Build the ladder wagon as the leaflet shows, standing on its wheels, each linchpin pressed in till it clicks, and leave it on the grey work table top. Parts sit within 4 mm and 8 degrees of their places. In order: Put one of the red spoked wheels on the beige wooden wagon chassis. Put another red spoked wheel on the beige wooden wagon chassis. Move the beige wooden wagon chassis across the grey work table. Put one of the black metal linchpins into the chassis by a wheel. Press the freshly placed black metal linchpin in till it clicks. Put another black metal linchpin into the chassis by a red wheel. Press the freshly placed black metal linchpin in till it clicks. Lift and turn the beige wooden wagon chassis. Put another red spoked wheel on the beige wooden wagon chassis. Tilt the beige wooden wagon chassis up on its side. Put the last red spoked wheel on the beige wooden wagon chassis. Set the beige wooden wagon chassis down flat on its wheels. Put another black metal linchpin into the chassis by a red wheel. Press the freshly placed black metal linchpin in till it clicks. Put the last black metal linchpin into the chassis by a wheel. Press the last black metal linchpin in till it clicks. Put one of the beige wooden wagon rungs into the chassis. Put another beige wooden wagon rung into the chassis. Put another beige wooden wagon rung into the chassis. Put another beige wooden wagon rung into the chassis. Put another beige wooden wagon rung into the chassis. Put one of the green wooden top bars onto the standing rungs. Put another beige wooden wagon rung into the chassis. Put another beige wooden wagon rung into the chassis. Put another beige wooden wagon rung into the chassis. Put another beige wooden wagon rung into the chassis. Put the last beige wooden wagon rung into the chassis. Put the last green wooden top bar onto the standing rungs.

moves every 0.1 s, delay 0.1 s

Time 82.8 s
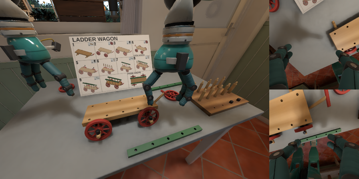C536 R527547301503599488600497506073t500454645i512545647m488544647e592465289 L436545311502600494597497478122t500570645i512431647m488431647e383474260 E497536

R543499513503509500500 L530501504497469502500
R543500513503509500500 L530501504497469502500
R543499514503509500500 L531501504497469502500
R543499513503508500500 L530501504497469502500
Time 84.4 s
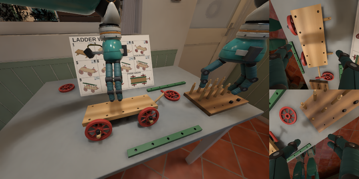C536 R573546316500600500596500473075t500454645i512545647m488545647e623459267 L487549317506598481490520598122t500570645i512431647m488431647e424482284 E497536

L502514497498484502500
L501508498499492501500
hold
L500500500
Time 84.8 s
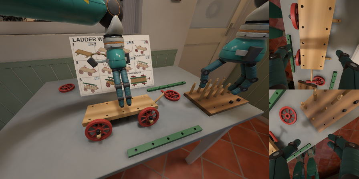C536 R573546316500600500596500473075t500454645i512545647m488545647e623459267 L489554316507598479470522593122t500570645i512431647m488431647e426485284 E497536

L500500500500500500500
L499502500
L500509498
L501518495500501501500
L501523494
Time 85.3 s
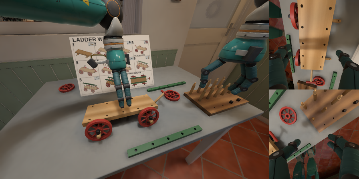C536 R573546316500600500596500473075t500454645i512545647m488545647e623459267 L489555316507598480469522593122t500570645i512431647m488431647e426486284 E497536

L500523494500501501500
L501519496
L501516496t500494500i500504500m500504500
L500510497t500487500i500512500m500512500
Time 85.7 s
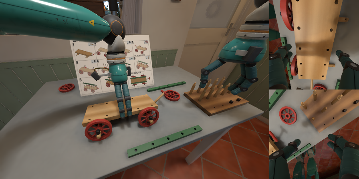C536 R573546316500600500596500473075t500454645i512545647m488545647e623459267 L489565314506598479471521593122t500570645i512431647m488431647e428491283 E497536

L500504499t500488500i500512500m500512500
Lt500492500i500511500m500511500
Lt500503501i500501500m500501500
Lt500495502i500507501m500507501
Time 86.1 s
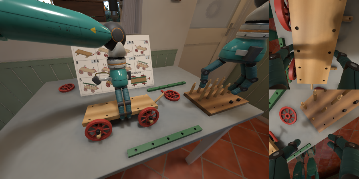C536 R573546316500600500596500473075t500454645i512545647m488545647e623459267 L489567313506598479471521593101t500559645i512442646m488442646e428492282 E497536

R500500500 Lt500482503i500515502m500515502
Lt500472501i500523501m500523501
hold
Lt500471498i500526499m500526499
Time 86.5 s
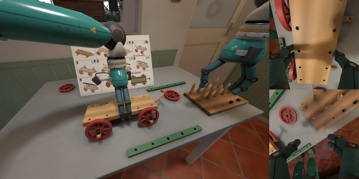C536 R573546316500600500596500473075t500454645i512545647m488545647e623459267 L489567313506598480471521593099t500559647i512444647m488443647e428492282 E497536

Lt500471499
R499501500t500496500i500504500m500504500 L500499501
R493507498t500490500i500510500m500510500 L500490500500501500500i500524500
R486515496m500509500 L500481500501503498500m500523500
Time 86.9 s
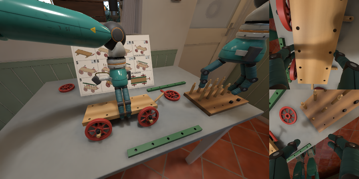C536 R573546316500600500596500473079t500452646i512547647m488547647e623459267 L489567313505598479471521593098t500560646i512445647m488445647e428492282 E497536

R478522494 L500478500504510493500t500472500i500522500
R472528493 L500479499507517489500
R470531493 L499480500508521487500t500473500m500522500
R472529493 L498481500509523486500i500521500m500521500
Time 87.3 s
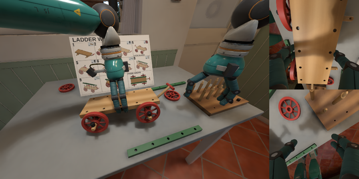C536 R563557313500600500596500473093t500444646i512555647m488555647e618464272 L490558313514598485491516598098t500560646i512445647m488445647e421489282 E497536

R477523494 L499482499510523486500
R484517495500500500500 L499481499512523486500
R492509497 L498481499513522487500t500474500
L498483498515522488500
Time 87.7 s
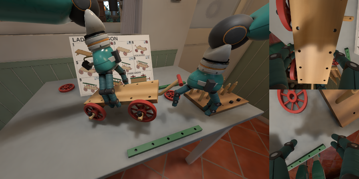C536 R554566311500600500596500473094t500444645i512555647m488555647e612472277 L489550313531595494528497596098t500560646i512445647m488445647e410488278 E497536

L497485497516521489500
L496486495516521490500
R500500500 L495489493517521490500
L493492491518521490500
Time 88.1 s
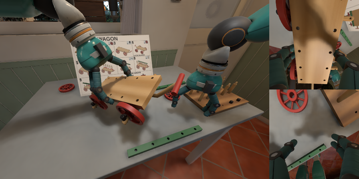C536 R554566311500600500596500473094t500444645i512555647m488555647e612472278 L488544311546589505554468578098t500560646i512445647m488445647e399488271 E497536

L491495489518520491500
L491498487519519492500
L493503489520518492500
L495508493519517493500
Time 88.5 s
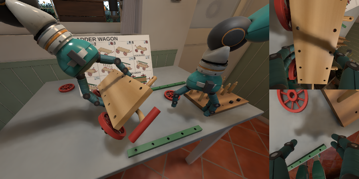C536 R554566311500600500596500473094t500444645i512555647m488555647e612472278 L485542307560579513567442545098t500560646i512445647m488444647e388490261 E497536

L497509497515513495500
L499508499511509496500
L500505500506504498500
hold
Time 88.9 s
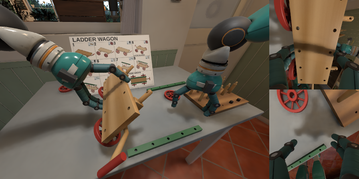C536 R554566311500600500596500473094t500444645i512555647m488555647e612472278 L485546305568571517568430519098t500559646i512444647m488444647e384495254 E497536

L500499499500500500500
hold
hold
hold
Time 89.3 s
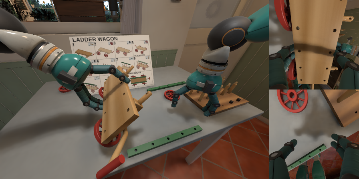C536 R554566311500600500596500473094t500444645i512555647m488555647e611472278 L485546305568571518568429519098t500559646i512444647m488444647e383495254 E497536

B501500506
B503499521
B506498539
B508498550
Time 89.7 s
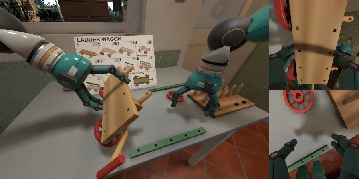C535 R554566311500600500596500473094t500444645i512555647m488555647e613472276 L485546305568571518568430519098t500559646i512444647m488444647e384495255 E497536

B508498549
B507499538
B504500520
hold
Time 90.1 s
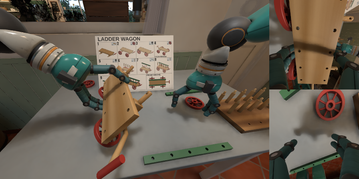C536 R553566311500600500596500473094t500444645i512555647m488555647e612472276 L485546305568571518568430519098t500559646i512444647m488444647e384495254 E497536

B499500500
B500499503
B501499505
B501500507
